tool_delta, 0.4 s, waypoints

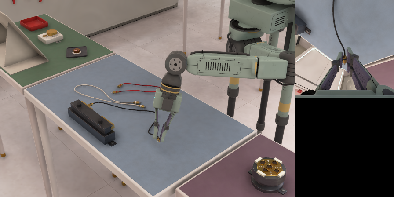R 20 859 1110, -23 94 -27, 97 21 -9, 9. Base. Camera 938, -1 54 84, 100 2 0

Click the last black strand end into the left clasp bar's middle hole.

R590423486514497550491
